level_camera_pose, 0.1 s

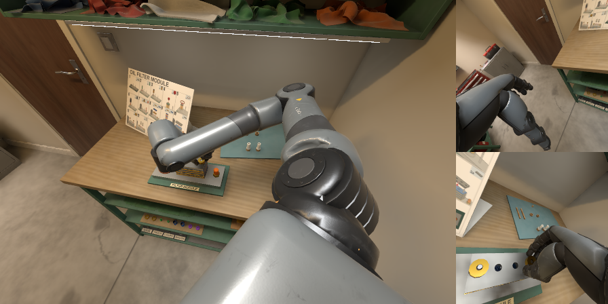R -103 501 414, 0 100 0, 73 0 69, 20, tips 17 27 124, 25 63 125, 6 65 124, -14 42 58. L -547 368 48, 0 100 0, 74 0 -67, 96, tips 17 13 122, 29 -106 123, 6 -107 125, -18 -107 121. Base. Head -48 48. Camera 623, 0 74 67, 100 0 0
R474625353500600500573500569020t500500500i500500500m500500500r500500500 L363592262500600500574500433096t500500500i500500500m500500500r500500500 B500500500 E500500

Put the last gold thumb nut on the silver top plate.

R474625353500600500546500589025t500497500i500503500m500504500
